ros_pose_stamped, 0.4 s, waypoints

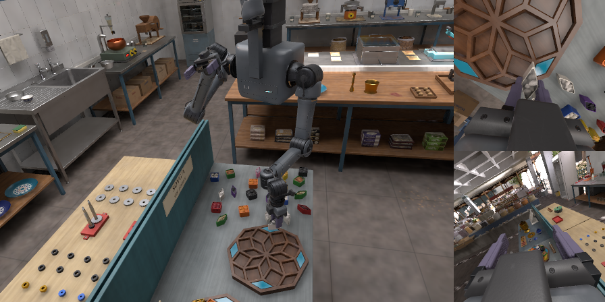R 501 -1 776, 95 30 -8, 27 -93 -26, 94. L 444 316 94, 0 -1 -100, -50 -86 1, 30. Base. Camera 1296 796 1143, -63 -55 -55, -61 79 -8
right_pose: {position: {x: 0.5015, y: -0.0007, z: 0.7759}, orientation: {x: -0.734, y: -0.015, z: -0.651, w: 0.192}}
right_gripper: {position: 0.0940}
left_pose: {position: {x: 0.4441, y: 0.3162, z: 0.0935}, orientation: {x: 0.965, y: -0.261, z: -0.001, w: 0.003}}
left_gripper: {position: 0.0304}
base: {forward: 0.0000, left: 0.0000, turn_left: 0.000}

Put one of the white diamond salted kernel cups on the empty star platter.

right_pose: {position: {x: 0.5016, y: -0.0008, z: 0.7758}, orientation: {x: -0.734, y: -0.015, z: -0.651, w: 0.192}}
left_pose: {position: {x: 0.5075, y: 0.3604, z: 0.0923}, orientation: {x: 0.982, y: -0.190, z: 0.002, w: -0.001}}
left_gripper: {position: 0.0255}
base: {forward: 0.0001, left: -0.0001, turn_left: 0.000}
